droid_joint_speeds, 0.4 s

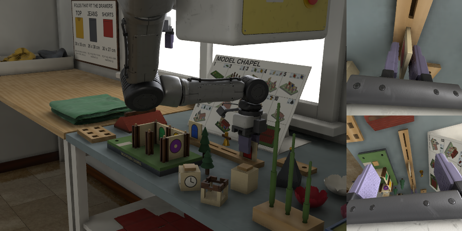R joints 68 26 -59 72 64 -103 38, 640 -200 309, 0 0 -100, 0 -100 0, 94. L joints 38 -13 -106 89 40 -89 110, 165 -189 51, 0 1 -100, 0 -100 -1, 20. Torso joints 462. Base. Camera -630 703 459, 77 -59 -26, -61 -79 1

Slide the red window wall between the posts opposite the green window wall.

[0.00, 0.00, 0.00, 0.00, 0.00, 0.00, 0.00, 0.00, 0.00, 0.01, 0.01, 0.00, 0.00, 0.02, -0.01, 1.00, 0.000, 0.000, 0.000, 0.000]
